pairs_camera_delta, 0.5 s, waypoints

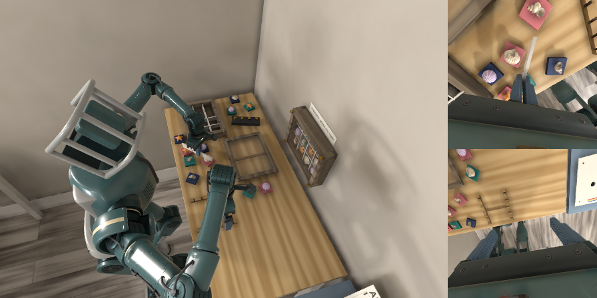R -3 203 935, 0 62 78, 28 75 -60, 110. L -120 16 1378, 0 67 75, -53 63 -56, 4. Base. Camera 1180, 0 -62 -78

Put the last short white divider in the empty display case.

R: position x=+0 y=+0 z=+0 | L: position x=-3 y=-145 z=+116 rotation rx=-1.1 ry=-17.9 rz=-19.5 grip=-4 | base forward=+0 left=+0 turn_left=+0.0
